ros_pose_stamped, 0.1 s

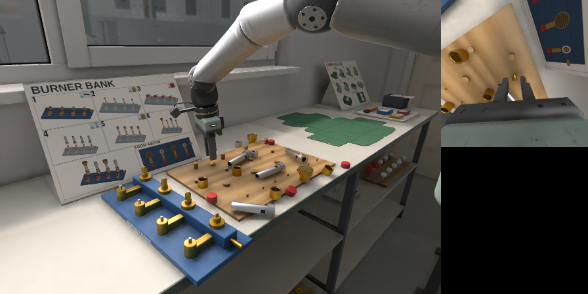R 402 -539 51, -10 0 -99, -3 -100 0, 26. Base. Camera 655 156 358, -35 -86 -36, -93 37 1
pose: {position: {x: 0.4024, y: -0.5388, z: 0.0505}, orientation: {x: -0.999, y: 0.016, z: 0.051, w: 0.001}}
gripper: {position: 0.0255}
base: {forward: 0.0000, left: 0.0000, turn_left: 0.000}

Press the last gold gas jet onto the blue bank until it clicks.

pose: {position: {x: 0.4030, y: -0.5396, z: 0.0405}, orientation: {x: -0.997, y: 0.055, z: 0.051, w: 0.003}}
